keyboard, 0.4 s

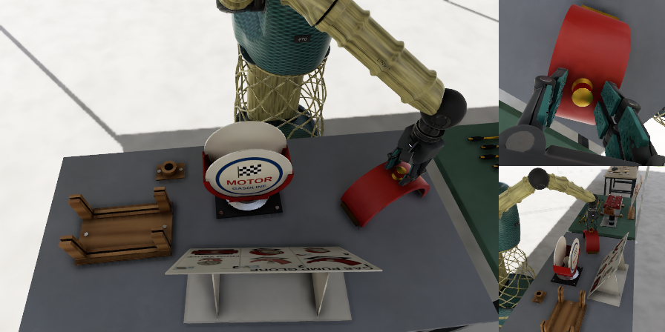R 417 746 513, 0 100 0, -45 0 90, 48. Camera 913, 1 82 57, 100 -1 0

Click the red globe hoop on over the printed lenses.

> f7 w1 x40
